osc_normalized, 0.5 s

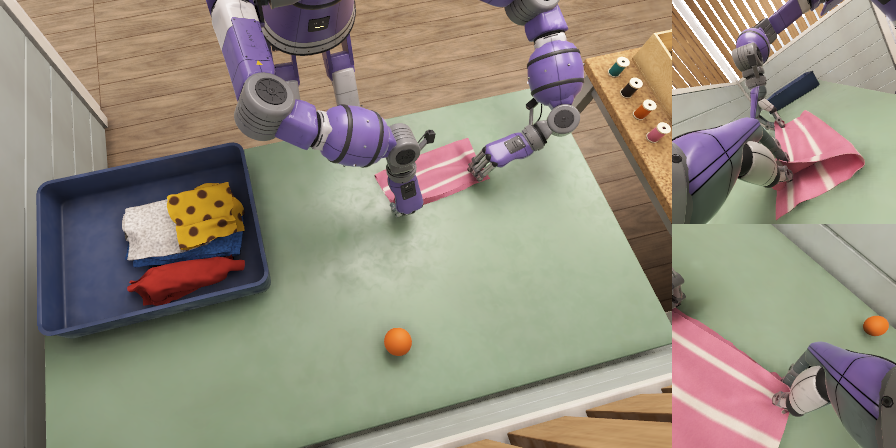R 483 101 25, -34 -2 -94, 93 16 -34, 0, tips 20 45 123, 20 58 126, 4 48 124, -13 52 122. L 450 313 25, 2 -37 -93, -17 91 -37, 0, tips 16 -48 124, 22 -58 127, 4 -50 124, -13 -53 122. Base. Camera 897 -183 1040, -36 10 -93, 25 97 1

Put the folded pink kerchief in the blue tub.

[0.004, 0.004, 0.000, 0.000, 0.000, 0.000, 0.55, -0.003, -0.074, 0.008, 0.005, 0.060, 0.009, 0.000, 0.049, 0.001, -0.001, 0.028, -0.009, 0.000, 0.000, 0.003, 0.000, 0.000, 0.000, 0.54, -0.004, 0.079, 0.005, 0.001, -0.047, 0.001, 0.000, -0.060, 0.006, 0.006, -0.039, -0.001, 0.000, 0.000, 0.000]
